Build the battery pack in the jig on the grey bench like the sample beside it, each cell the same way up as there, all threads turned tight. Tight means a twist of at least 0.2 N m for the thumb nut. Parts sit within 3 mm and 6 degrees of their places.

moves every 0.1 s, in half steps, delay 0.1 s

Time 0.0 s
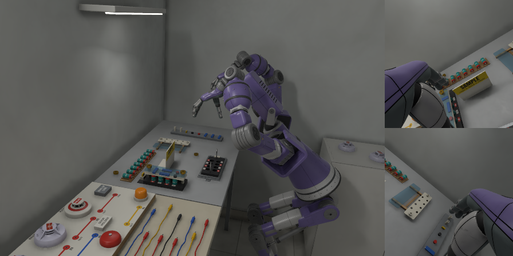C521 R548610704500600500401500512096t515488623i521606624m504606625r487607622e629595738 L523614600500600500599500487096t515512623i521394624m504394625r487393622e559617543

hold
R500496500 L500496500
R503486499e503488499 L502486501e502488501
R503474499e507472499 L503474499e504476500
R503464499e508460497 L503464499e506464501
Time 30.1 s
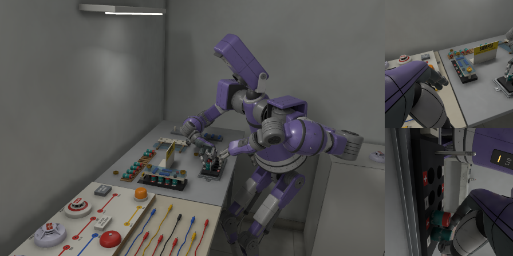C521 R528679604502556417600498501008t516531624i515564625m507545563r490543555e525657709 L550632517510591541597500477096t515512623i521394624m504394625r487393622e639605504

R502504501
hold
hold
Rt501505499i501495499
Rt500501500i500499500
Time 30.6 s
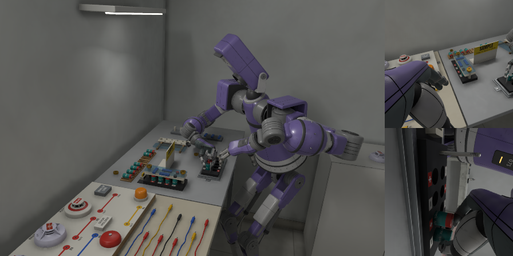C521 R528680604502555416600498501009t515531624i515564625m507545563r490543555e526657710 L550632517510591541597500477096t515512623i521394624m504394625r487393622e639605504

Rt500499500i500501500
Rt500498500i500502500
Rt500498500i500502500
Rt500498500i500502500
Rt500498500i500501500m500499502r500499502
Rm500499506r500498506
R500496500t501498500r500498507
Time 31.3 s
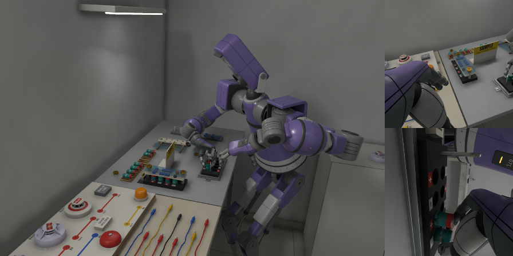C521 R528680604502555417600498501013t515527624i515567625m507544564r490543556e526657710 L550632517510591541597500477096t515512623i521394624m504394625r487393622e639605504

R500486500i500501500m499500506r500498507
R498480499t500499500m499500505r500499505
R498478499m500500505
R495468498501502498500m500500502
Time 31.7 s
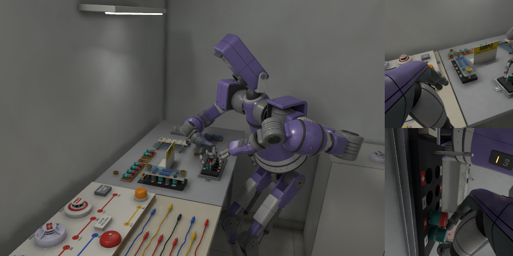C521 R528677604502555417600498501015t515526624i515568626m506543571r490540565e525656710 L550632517510591541597500477096t515512623i521394624m504394625r487393622e639605504

R485448493503506497500m500500502r500500501
R464432482510514492500
R429426463523526484500
R402434449530536476500
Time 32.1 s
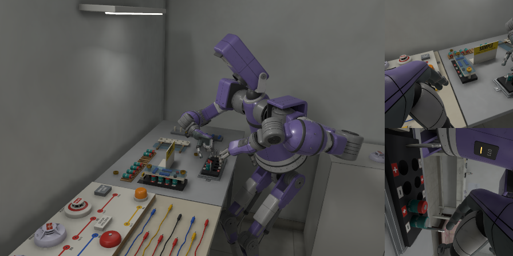C521 R522666601499560420600494494015t515526624i515568626m506543574r490540566e520654707 L550632517510591541597500477096t515512623i521394624m504394625r487393622e639605504

R385450444531542470500
R374466443530548467500e430478427
R367476444528554467500
R370488448525556469500
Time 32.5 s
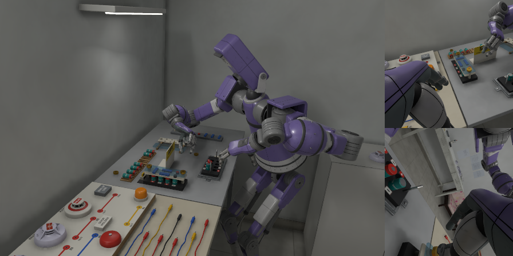C521 R497657590491578438589478460015t515526624i515568626m506543574r490540566e503652691 L550632517510591541597500477096t515512623i521394624m504394625r487393622e639605504

R366498451521560472500
R364510456517566477500
R370520463516570485500
R374528467517576492500
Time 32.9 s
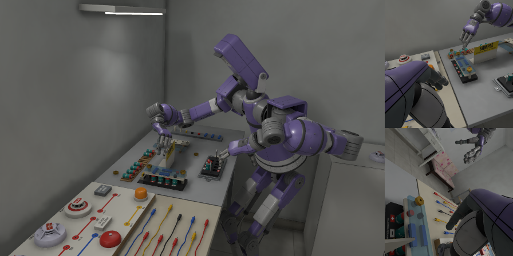C521 R469657580485589456557472423015t515526624i515568626m506543574r490540566e495647678 L550632517510591541597500477096t515512623i521394624m504394625r487393622e639605504

R384536476521578498500
R397546484524578504500
R412556491528576511500
R431564497527564512500
